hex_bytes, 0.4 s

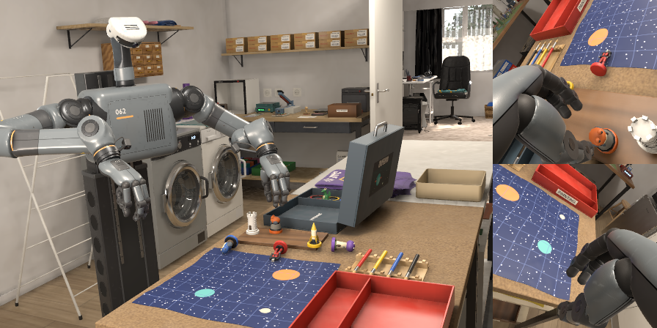R -295 363 1302, 0 100 -1, 75 -1 -67, 34, tips 17 21 124, 26 72 125, 6 72 125, -13 40 67. L 59 432 1607, 1 100 1, -42 0 91, 42, tips 17 -17 124, 26 -76 125, 6 -76 124, -13 -40 67. Base. Camera 546, -1 19 98, 100 5 0

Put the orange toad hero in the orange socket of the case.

800800800800800800A518008008008008008008008008008008008008007FA89A800800800901800800800800800800800800800800800800800800800
